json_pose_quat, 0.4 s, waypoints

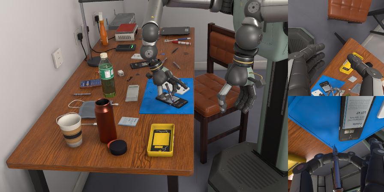R 490 -92 70, -30 24 -92, -89 -43 18, 5, tips 0 -13 129, 23 81 144, 0 10 131, -23 81 144. L 473 292 216, 18 0 -98, 98 -1 18, 52, tips 0 36 145, 23 -34 146, 0 -34 146, -23 -34 146. Base. Camera 1056 971 770, -33 -80 -49, -90 42 -8
{"right": {"position": [0.490, -0.092, 0.070], "rotation": [0.021, -0.821, 0.535, 0.196], "gripper": 0.005, "thumb": [0.000, -0.013, 0.129], "index": [0.023, 0.081, 0.144], "middle": [0.000, 0.010, 0.131], "ring": [-0.023, 0.081, 0.144]}, "left": {"position": [0.473, 0.292, 0.216], "rotation": [0.063, 0.709, 0.699, 0.067], "gripper": 0.052, "thumb": [0.000, 0.036, 0.145], "index": [0.023, -0.034, 0.146], "middle": [0.000, -0.034, 0.146], "ring": [-0.023, -0.034, 0.146]}, "base": [0.000, 0.000, 0.000]}

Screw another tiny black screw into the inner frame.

{"right": {"position": [0.502, -0.073, 0.049], "rotation": [0.091, -0.900, 0.273, 0.327], "gripper": 0.000, "thumb": [0.000, 0.009, 0.112], "index": [0.023, 0.082, 0.144], "middle": [0.000, -0.024, 0.098], "ring": [-0.023, 0.082, 0.144]}, "left": {"position": [0.472, 0.292, 0.216], "middle": [0.000, -0.034, 0.147], "ring": [-0.023, -0.034, 0.147]}}
